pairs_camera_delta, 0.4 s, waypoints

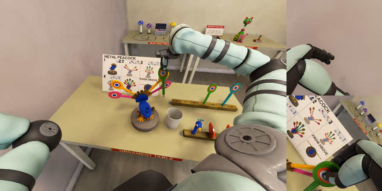R 101 -129 560, -6 72 69, -9 -69 72, 1, tips 13 31 104, 17 45 105, 4 45 106. L -591 12 109, -69 -33 64, 67 -62 41, 81, tips 13 10 103, 18 -89 104, 3 -89 105. Base. Head -28 43. Camera 653, 0 -73 -68

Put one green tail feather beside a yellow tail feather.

R: position x=-158 y=-28 z=-40 rotation rx=+0.3 ry=-1.5 rz=-12.3 grip=-1 thumb thumb_x=+1 thumb_y=+11 thumb_z=-4 index index_x=+0 index_y=-6 index_z=-3 middle middle_x=+1 middle_y=-4 middle_z=-2 | L: position x=-1 y=+0 z=+0 rotation rx=+0.1 ry=+0.0 rz=+0.0 | base forward=+0 left=+0 turn_left=+0.0
